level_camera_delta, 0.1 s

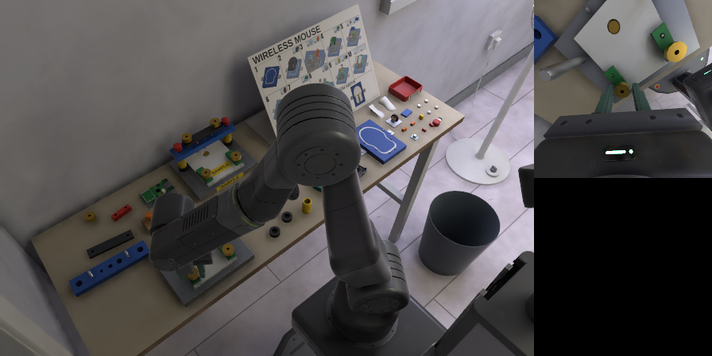R -191 884 449, 0 100 0, 100 0 9, 33. Base. Camera 945, -2 77 63, 100 2 0

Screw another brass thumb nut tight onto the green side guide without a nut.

R499499501500444500500 B500500500
